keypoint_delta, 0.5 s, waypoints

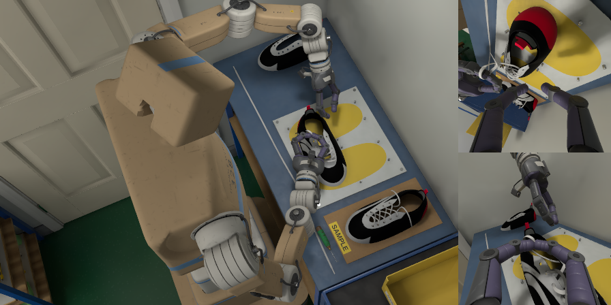R 63 1536 752, 16 14 98, 97 16 -19, 0, tips 0 -8 131, 0 5 132. L 122 1533 822, 18 82 -54, 58 35 73, 21, tips 0 19 146, 0 -18 146. Base. Camera 1660, -11 90 41, 99 12 0

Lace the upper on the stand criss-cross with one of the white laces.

R500501497475500500473478507t500506496i500489493 L500500499498499498503502504t500500500i500500500 B501500500
